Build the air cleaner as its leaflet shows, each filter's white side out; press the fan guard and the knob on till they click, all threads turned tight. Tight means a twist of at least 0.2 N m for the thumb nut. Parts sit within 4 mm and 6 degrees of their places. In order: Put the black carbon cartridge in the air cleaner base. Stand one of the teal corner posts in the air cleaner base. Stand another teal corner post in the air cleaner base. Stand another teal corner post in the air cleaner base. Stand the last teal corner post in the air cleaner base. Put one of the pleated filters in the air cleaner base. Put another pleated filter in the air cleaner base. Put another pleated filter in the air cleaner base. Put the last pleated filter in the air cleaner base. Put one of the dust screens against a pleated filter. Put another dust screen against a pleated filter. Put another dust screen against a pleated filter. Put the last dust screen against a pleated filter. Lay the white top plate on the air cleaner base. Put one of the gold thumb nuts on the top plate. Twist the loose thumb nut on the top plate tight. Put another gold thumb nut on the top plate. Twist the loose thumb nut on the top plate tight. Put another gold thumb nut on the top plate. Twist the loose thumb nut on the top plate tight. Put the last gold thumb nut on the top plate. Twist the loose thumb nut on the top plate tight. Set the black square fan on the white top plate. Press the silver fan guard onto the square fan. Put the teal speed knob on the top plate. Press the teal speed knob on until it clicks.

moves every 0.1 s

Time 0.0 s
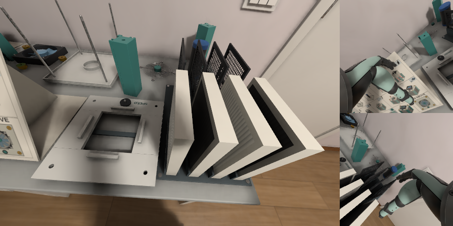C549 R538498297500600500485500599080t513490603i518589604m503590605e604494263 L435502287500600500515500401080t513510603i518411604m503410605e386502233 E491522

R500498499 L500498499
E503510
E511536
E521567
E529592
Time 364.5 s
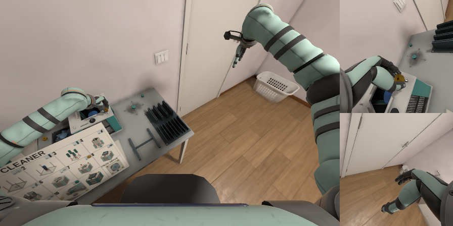C552 R580573388499600496554503584068t512498604i518580605m503580605e601547304 L413622352500600500507500400018t512477605i518447605m504447605e376578265 E500552

L501501500
L501503500
L500506500
L500506500
L501505500
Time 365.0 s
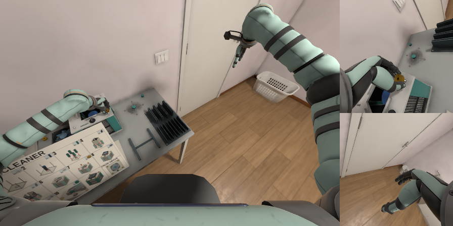C552 R580573388499600496554503584068t512498604i518580605m503580605e601547304 L413624353500600500507500400018t512477605i518447605m504447605e376579265 E500552

L501504499
L500504499
L500503499
hold
hold
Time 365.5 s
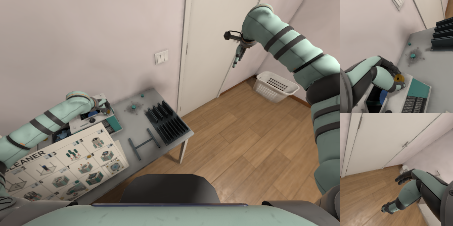C552 R580573388499600497554503584068t512498604i518580605m503580605e600547305 L413627353500600500507500400018t512478605i518447605m504447605e377581265 E500552

hold
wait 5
L500500499500515500500
L500500499500532500500
L500500499500542500500e495489501
L500500498500547500500
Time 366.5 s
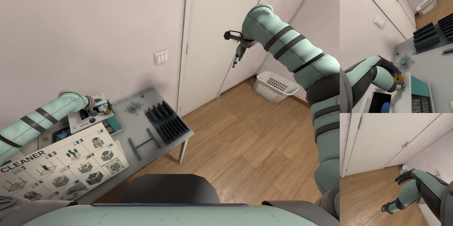C552 R580573388499600497554503584068t512498604i518580605m503580605e600547305 L413627353499600499459499409018t512478605i518447605m503447605e375576265 E500552

L499500499500549499500
L500500499500550499500
L500499499500550499500
L500499499500550499500
L500500499500550500500
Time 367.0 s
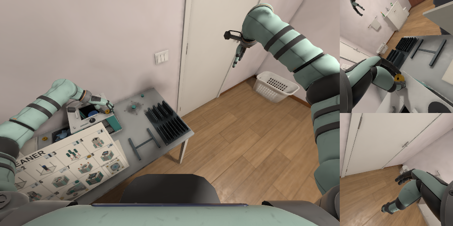C552 R580573388499600497554503584068t512498604i518580605m503580605e600547305 L413627352500600500402500480018t513478605i518447605m503447605e381577276 E500552

L500499499500550500500
L500499498500550500500
L500499499500550500500
L500499499500550501500
L500499498500549501500
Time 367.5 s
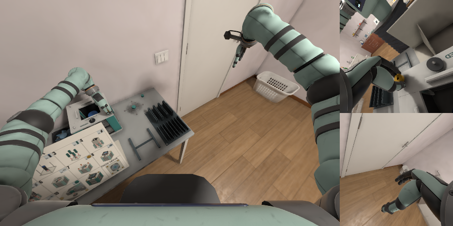C552 R580573387499600497554503584068t512498604i518580605m503580605e600547304 L412627351501600500426500567018t513478605i518447605m503447605e398573296 E500552

L500499499500545501500
L501499499500537501500
L501499499500522501500
L501499499500508501500
hold
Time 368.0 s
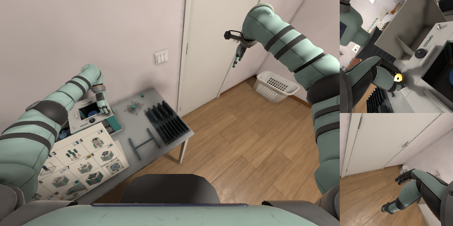C552 R580573387499600497554503584068t512498604i518580605m503580605e601547304 L412627352500600500462500592018t513478605i518447605m503447605e407570304 E500552

hold
Lt501491498i500504499m500505498
L501498499t500497500i500501500m500502500
L501498500t500501500i500499500m500499500
L501499500500498499500t499501500i500499500m500499500
L501499500500484499500t499502500i500499500m500498500e498497500
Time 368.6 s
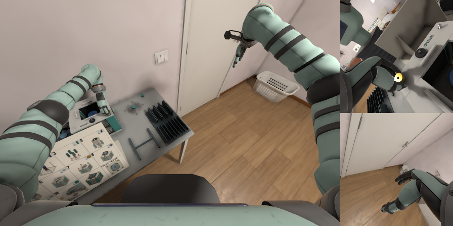C552 R580573387499600497554503584068t512498604i518580605m503580605e600547304 L412627352500600500461500592021t514479605i518445605m503445605e408570304 E500552

L501498499500469500500t499503500i500498500m500498500
L500498498500458500500t500505500i500495500m500493500
L499498498500451500500i499493500m500493500
L499498498500449499500i499495500
L500498497501449499500
